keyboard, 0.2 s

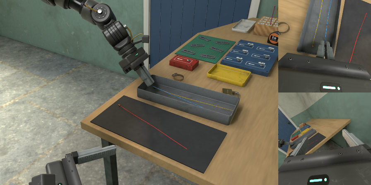R -38 395 331, 90 9 43, 41 19 -89, 110. L 31 503 851, 57 75 -34, -51 0 -86, 5. Camera 556, -1 54 84, 100 1 0

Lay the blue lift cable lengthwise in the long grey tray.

L> f19 i1 j2 x5
